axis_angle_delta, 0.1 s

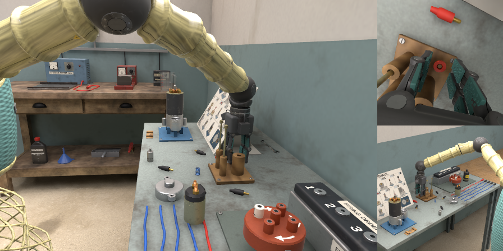R 818 -473 47, 0 0 -100, 95 -32 0, 40. Base. Camera 242 -1065 392, 52 81 -29, 85 -53 3

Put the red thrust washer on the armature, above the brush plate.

position: 0.0 0.0 -0.5; rotation: 0.41 -0.89 -0.20 0.1
base: 0.0 0.0 0.0
